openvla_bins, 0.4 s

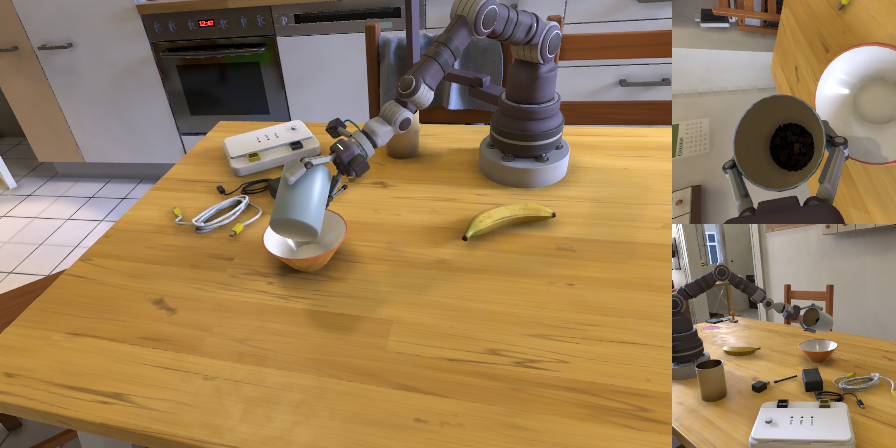R -54 -45 771, -77 63 -6, 31 47 83, 75. Camera 553, -11 -81 -58

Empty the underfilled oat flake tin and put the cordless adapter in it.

114 154 111 87 129 116 166
